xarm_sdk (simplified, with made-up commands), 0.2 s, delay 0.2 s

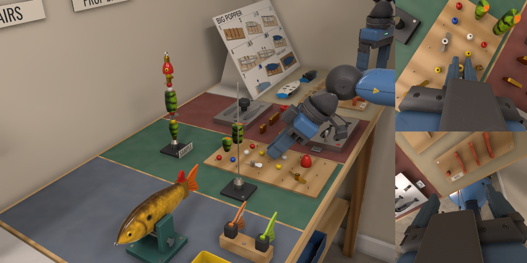R 496 32 121, 0 0 -100, 0 -100 0, 94. L 464 474 30, 47 40 -79, 64 -77 0, 12. Base. Camera -66 1063 489, 73 -51 -46, -59 -80 -6
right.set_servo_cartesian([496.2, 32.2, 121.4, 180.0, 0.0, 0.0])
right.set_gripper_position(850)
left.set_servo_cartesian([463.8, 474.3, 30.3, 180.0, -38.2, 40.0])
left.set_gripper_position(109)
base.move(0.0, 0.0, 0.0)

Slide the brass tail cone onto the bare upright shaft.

right.set_servo_cartesian([496.1, 32.0, 121.4, 180.0, 0.0, 0.0])
left.set_servo_cartesian([461.3, 484.0, 116.0, 179.9, -38.2, 40.0])
left.set_gripper_position(79)
